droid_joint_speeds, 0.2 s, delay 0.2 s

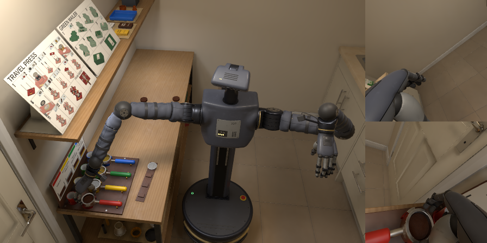R joints -45 112 -21 73 111 -3 35, 413 -728 62, 0 0 -100, 76 -65 0, 67, tips 15 6 125, 24 88 125, 6 89 125, -10 40 63, -21 39 57. L joints 110 73 -58 113 91 -106 39, 420 351 484, 0 0 -100, -100 0 0, 96, tips 15 12 123, 21 -106 124, 4 -106 125, -13 -107 122, -28 -104 102. Torso joints 695. Base. Camera 1293 -94 1440, -74 -9 -66, -12 99 -1

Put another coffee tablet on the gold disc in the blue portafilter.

[0.19, 0.01, -0.12, 0.05, -0.01, -0.05, -0.02, 0.31, 0.000, 0.000, 0.000, 0.000, 0.000, 0.000, 0.000, 0.000, 0.000, 0.000, 0.000, 0.006, 0.000, 0.000, 0.000, 0.00, 0.01, 0.00, 0.00, 0.00, 0.00, 0.00, 0.00, 0.000, 0.000, 0.000, 0.000, 0.000, 0.000, 0.000, 0.000, 0.000, 0.000, 0.000, 0.000, 0.000, 0.000, 0.000, 0.000, 0.000, 0.000, 0.00]
